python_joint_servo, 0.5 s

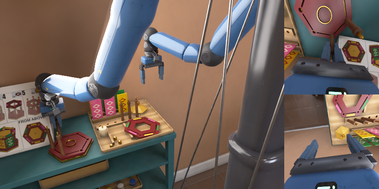R joints -22 26 78 0 -104 22, 554 -23 1004, 0 0 -100, 0 100 0, 94. L joints 32 23 64 6 -79 -36, 533 471 901, 17 -1 -99, 6 100 0, 14. Torso joints 832. Base. Camera -410 458 1450, 82 -36 -44, -42 -91 -5
right.servo_j([-0.385, 0.460, 1.354, 0.000, -1.814, 0.385])
right.gripper.move(0.094)
left.servo_j([0.556, 0.395, 1.123, 0.101, -1.378, -0.624])
left.gripper.move(0.014)
torso.move(0.832)
base.move(0.000, 0.000, 0.000)

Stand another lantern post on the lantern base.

right.servo_j([-0.385, 0.459, 1.355, 0.000, -1.815, 0.385])
left.servo_j([0.556, 0.394, 1.120, 0.101, -1.374, -0.624])
left.gripper.move(0.028)
